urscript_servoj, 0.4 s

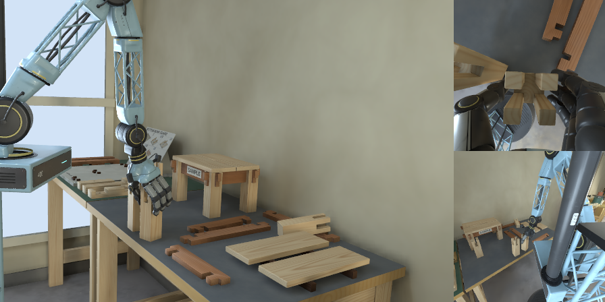R joints -18 31 11 145 -10 -14 76, 449 257 135, 23 28 -93, 79 -62 1, 78, tips 0 -52 176, 30 50 178, 0 50 178, -30 50 178. Torso joints 638. Base. Camera 638 -1277 565, 5 99 -15, 100 -4 5
servoj([-0.3183, 0.5340, 0.1995, 2.5254, -0.1771, -0.2504, 1.3178])
rq_move(124)
set_thumb([0.000, -0.052, 0.176])
set_index([0.030, 0.050, 0.178])
set_middle([0.000, 0.050, 0.178])
set_ring([-0.030, 0.050, 0.178])
set_torso([0.638])
set_base([0.000, 0.000, 0.0000])

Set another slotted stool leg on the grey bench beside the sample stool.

servoj([-0.3195, 0.5331, 0.1988, 2.5257, -0.1763, -0.2500, 1.3177])
rq_move(160)
set_thumb([0.000, -0.040, 0.176])
set_index([0.030, 0.038, 0.178])
set_middle([0.000, 0.038, 0.178])
set_ring([-0.030, 0.038, 0.178])
set_base([0.000, 0.000, 0.0001])
